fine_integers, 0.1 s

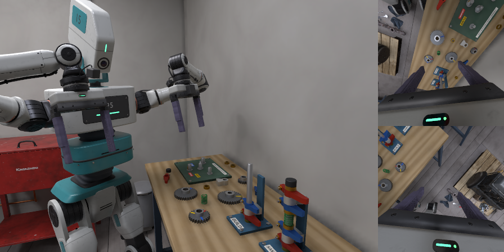R 405 -210 302, 24 0 -97, 0 -100 0, 110. L 406 209 304, 24 0 -97, 0 100 0, 110. Base. Camera 1007 -497 491, -64 74 -20, 76 65 -3
40511,-20967,30244,-31159,-3,-3791,10993,40610,20916,30371,-24,28943,-35,11006,0,0,0

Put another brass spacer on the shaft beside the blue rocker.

40510,-20902,30258,-31169,-4,-3789,10993,40619,20988,30359,-33,28940,-50,11006,0,0,641
